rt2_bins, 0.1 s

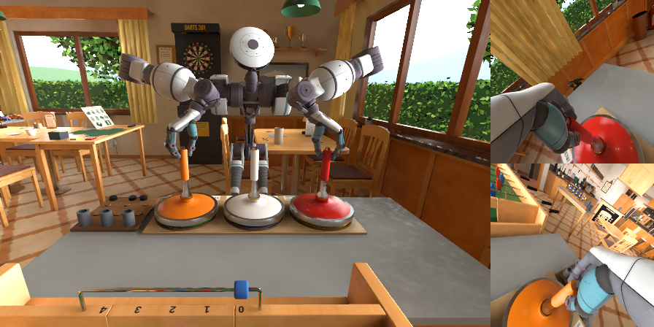R 681 -274 277, 0 1 -100, 50 -87 -1, 23, tips 19 37 153, 30 82 154, 5 78 154. L 683 282 275, -1 1 -100, -24 -97 -1, 24, tips 22 -36 153, 30 -82 155, 6 -80 154. Base. Camera 1563 -43 505, -96 1 -29, 1 100 1

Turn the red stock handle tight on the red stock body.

0 128 128 128 128 128 97 239 128 128 128 128 128 128 128 128 128 127 127 128 128 128 88 236 128 127 128 129 129 128 128 129 128 128 128 128
